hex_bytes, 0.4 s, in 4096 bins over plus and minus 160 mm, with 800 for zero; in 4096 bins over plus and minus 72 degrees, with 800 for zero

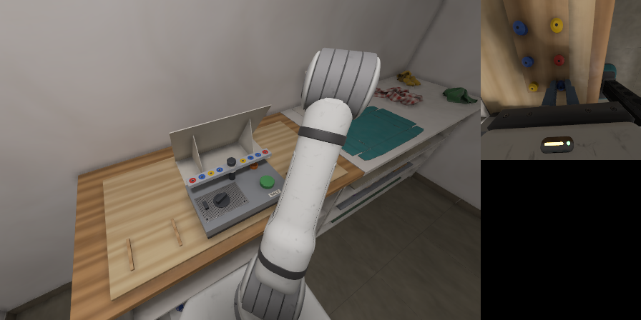R 257 624 536, 0 100 2, 52 1 -85, 17. Base. Camera 660, 0 69 73, 100 0 0

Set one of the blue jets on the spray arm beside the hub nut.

7917CA6CB800800800EE1800800800
